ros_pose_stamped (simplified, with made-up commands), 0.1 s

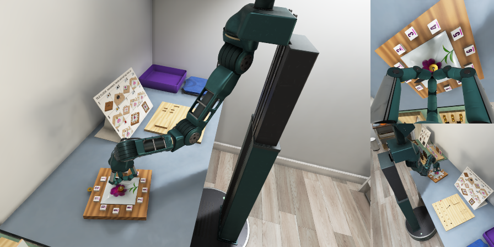R 444 293 81, 5 3 -100, -69 72 -1, 7, tips 0 -12 136, 10 6 136, -11 6 137. Base. Camera 118 841 857, 12 -79 -60, -97 -21 9
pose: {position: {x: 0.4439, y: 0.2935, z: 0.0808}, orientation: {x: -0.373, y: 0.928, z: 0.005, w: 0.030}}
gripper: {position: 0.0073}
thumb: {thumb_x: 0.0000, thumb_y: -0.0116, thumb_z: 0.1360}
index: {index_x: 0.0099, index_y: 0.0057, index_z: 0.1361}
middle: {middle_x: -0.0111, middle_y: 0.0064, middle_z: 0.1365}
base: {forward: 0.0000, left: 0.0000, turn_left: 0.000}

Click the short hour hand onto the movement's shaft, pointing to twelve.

pose: {position: {x: 0.4453, y: 0.3054, z: 0.0607}, orientation: {x: -0.413, y: 0.911, z: -0.004, w: 0.003}}
gripper: {position: 0.0000}
thumb: {thumb_x: 0.0000, thumb_y: -0.0016, thumb_z: 0.1281}
index: {index_x: -0.0041, index_y: -0.0013, index_z: 0.1251}
middle: {middle_x: 0.0049, middle_y: -0.0036, middle_z: 0.1225}
base: {forward: 0.0001, left: 0.0000, turn_left: 0.000}
